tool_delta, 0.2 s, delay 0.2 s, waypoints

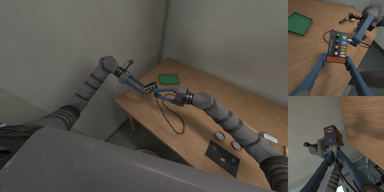R 72 451 354, -88 25 40, 15 95 -28, 11. L -11 483 415, 77 60 -21, -2 -30 -95, 59. Camera 1417, 0 81 59, 100 0 0

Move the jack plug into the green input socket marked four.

R507499502467500482489 L500503501497500503490
